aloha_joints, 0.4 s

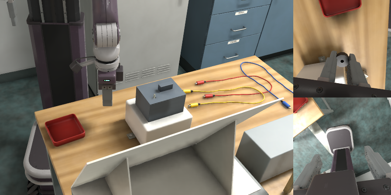R joints -19 11 27 116 0 27 19, 349 -86 291, -1 0 -100, 0 -100 0, 94. L joints 6 52 31 72 -1 25 85, 490 239 108, -1 1 -100, -100 -1 1, 25. Torso joints 906. Camera 1278 253 777, -76 10 -64, 8 99 7
[0.112, 0.908, 0.536, 1.264, -0.015, 0.439, 1.483, 0.26, -0.340, 0.186, 0.464, 2.022, 0.006, 0.477, 0.334, 1.00, 0.906]

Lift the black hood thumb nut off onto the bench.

[0.083, 1.143, 0.538, 1.113, -0.018, 0.344, 0.858, 0.00, -0.340, 0.185, 0.465, 2.023, 0.007, 0.477, 0.334, 1.00, 0.907]
